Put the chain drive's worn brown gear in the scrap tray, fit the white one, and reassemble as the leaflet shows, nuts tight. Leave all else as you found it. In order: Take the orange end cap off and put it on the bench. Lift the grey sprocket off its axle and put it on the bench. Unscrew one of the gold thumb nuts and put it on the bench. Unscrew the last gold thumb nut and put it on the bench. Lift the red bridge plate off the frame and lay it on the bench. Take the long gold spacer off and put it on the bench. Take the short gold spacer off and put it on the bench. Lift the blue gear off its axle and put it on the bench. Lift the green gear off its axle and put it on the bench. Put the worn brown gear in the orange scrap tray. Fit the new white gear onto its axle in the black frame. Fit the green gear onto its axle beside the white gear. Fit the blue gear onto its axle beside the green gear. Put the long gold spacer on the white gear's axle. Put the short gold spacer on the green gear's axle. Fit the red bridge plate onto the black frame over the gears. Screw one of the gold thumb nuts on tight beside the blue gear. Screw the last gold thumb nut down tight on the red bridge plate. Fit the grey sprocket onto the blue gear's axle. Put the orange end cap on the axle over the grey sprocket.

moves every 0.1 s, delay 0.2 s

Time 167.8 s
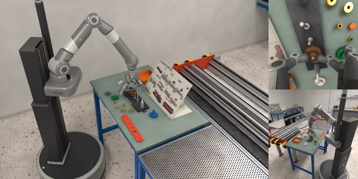C537 R498818670500600500403500478026t500473658i530601674m500522660r470600674e431677680

R493464516499499500500i500499500r500497501
R488472529499497500500i500497501
R493489540500497501500
R502505545500497501500i500496501
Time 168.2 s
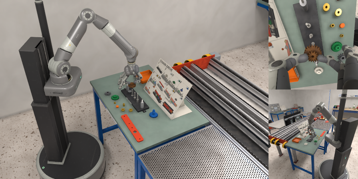C537 R497802673501600500403501477026t500473658i530599675m500522660r470595676e422669679

R513514547500495501500
R520515547500494500500
R523514545500494500500
R526513543501494500500
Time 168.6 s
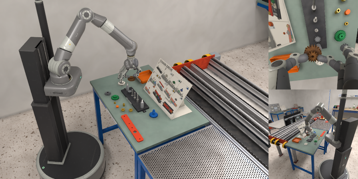C537 R497802692500600500404500471026t500473658i530594676m500522660r470594676e419672686

R528513542501495499500
R528513541501495499500
R528514542501495499500
R529514541501495499500
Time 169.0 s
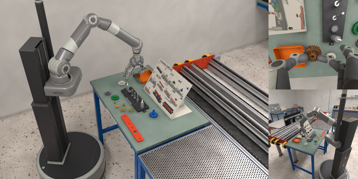C537 R509808711499600499407499463026t500473658i530594676m500522660r470594676e427686695

R528514540501495499500
R526514538501495499500
R520515529
R514515519
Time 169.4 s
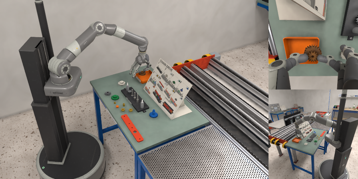C537 R521814730499600499410499456026t500473658i530594676m500522660r470594676e436704700

R507509508502499499500
R503503502
hold
hold
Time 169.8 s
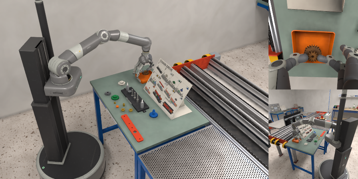C537 R526820739499600499411499454026t500473658i530594676m500522660r470594676e442718700

hold
hold
R500507498
R499515497
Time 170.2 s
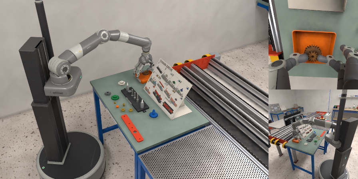C537 R527820739500600500412500453026t500473658i530594676m500522660r470594676e442718700

R499519497
R500518499
R499515500
R499511500
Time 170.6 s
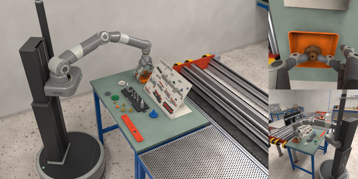C537 R527826738500600500412500453026t500473658i530594676m500522660r470594676e442720700

R500504500
R500501500
hold
hold
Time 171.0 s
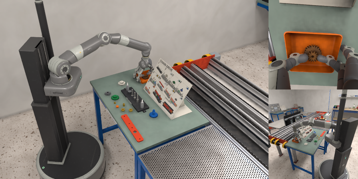C537 R527830738500600500412500453026t500473658i530594676m500522660r470594676e443723700

Rt500503499m500495498
Rt500499500m500499500
Rt500498500m500502500
Rt500497500m500503500
Rt500495500i500504498m500507500r500504498
Rt500497500i500515493r500517491
Ri500522488r500520489
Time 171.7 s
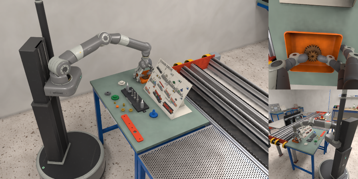C537 R527830738500600500412500453028t500472658i530594676m500523660r470594676e443723700

Ri500519488r500517490
Ri500515489r500513491
Ri500510492r500511492
R498494499t500501500r500508493
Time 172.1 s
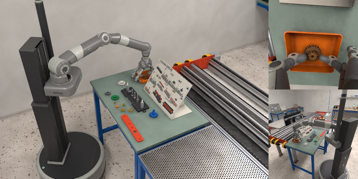C537 R527830738500600500412500453037t500469658i530614666m500529660r470613666e443723700

R495485497i500504497r500505496
R486479493
R472482488499498500500r500504496
R462488484499497500500r500502498
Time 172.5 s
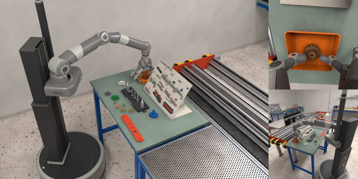C537 R526827738500600501412500453037t500469658i530624658m500529660r470622660e442720701

R458495481499496500500
R457499480499496501500r500503497e478463497
R457501480499497501500r500503497
R457502481500497501500
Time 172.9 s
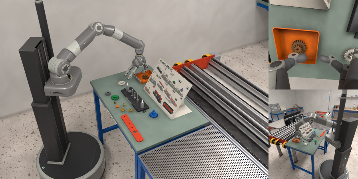C537 R511822731501600501414501450036t500469658i530625657m500529660r470623659e431701702

R457503481499497501500
R457503481499496501500
R458504482499496501500
R464506484499497501500
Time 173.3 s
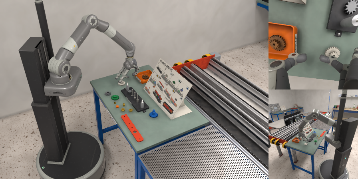C537 R492823723501600501416501445036t500469658i530625657m500529660r470622659e422687700

R475508488
R486508493
R495505497500500500500
hold
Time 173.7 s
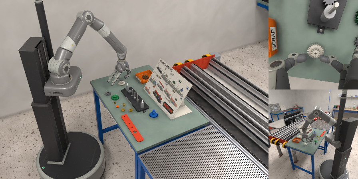C537 R477825716500600500419500442036t500469658i530625657m500529660r470622659e416680698

hold
R500505500
R499509500
R499511501
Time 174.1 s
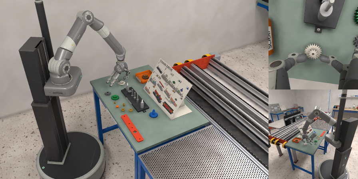C537 R475827715500600500419500442036t500469658i530625657m500529660r470622659e416680698

R500509501
R500505500
hold
hold
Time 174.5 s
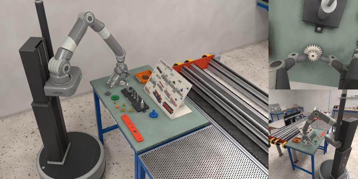C537 R475831716500600500419500442036t500469658i530625657m500529660r470622659e417683699

Rt500504500m500495500r500502498
R500500500t500505500
Rm500495500
Rt500503500m500495500r500503497
Rt500503500m500495500
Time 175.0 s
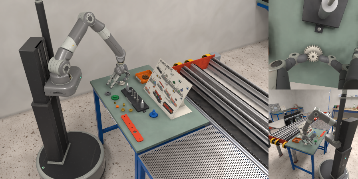C537 R475831716500600500419500442031t500472658i530625657m500526660r470621660e418683699

Rt500499500m500498500
Rt500500499i500499501m500496498r500503497
Rt500503498i500496504m500493496r500499500
R500499500t500505497i500491507m500491495r500496504
R500494500i500491507r500494505
